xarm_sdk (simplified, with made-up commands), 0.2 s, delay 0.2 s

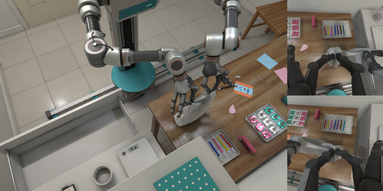R 776 -80 1005, 53 16 -83, 22 -97 -5, 0, tips 0 -10 145, 23 100 132, 0 7 145, -23 99 132. L 779 40 1018, 52 -17 -83, -17 -98 9, 1, tips 0 11 145, 23 -100 131, 0 -8 145, -23 -100 131. Base. Camera 1046 -501 1857, -42 25 -87, 50 87 1
right.set_servo_cartesian([776.0, -79.6, 1005.3, -176.5, -33.3, 10.8])
right.set_gripper_position(0)
right.move_thumb(0.0, -10.5, 145.1)
right.move_index(23.0, 99.8, 131.7)
right.move_middle(0.0, 7.2, 144.6)
right.move_ring(-23.0, 98.9, 131.7)
left.set_servo_cartesian([779.5, 40.4, 1018.3, 173.6, -32.9, -6.4])
left.set_gripper_position(7)
left.move_thumb(0.0, 10.7, 145.0)
left.move_index(23.0, -99.5, 131.1)
left.move_middle(0.0, -8.0, 145.1)
left.move_ring(-23.0, -100.1, 131.4)
base.move(0.0, 0.0, 0.0)

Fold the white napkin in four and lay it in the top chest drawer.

right.set_servo_cartesian([779.9, -80.5, 1001.4, -176.7, -34.0, 10.5])
right.move_thumb(0.0, -7.8, 143.7)
right.move_index(23.0, 102.3, 129.3)
right.move_middle(0.0, 1.5, 141.9)
right.move_ring(-23.0, 99.2, 132.3)
left.set_servo_cartesian([782.5, 40.7, 1014.3, 174.0, -33.9, -6.6])
left.set_gripper_position(0)
left.move_thumb(0.0, 7.6, 143.9)
left.move_index(23.0, -99.7, 130.9)
left.move_middle(0.0, -0.3, 141.8)
left.move_ring(-23.0, -99.3, 131.9)
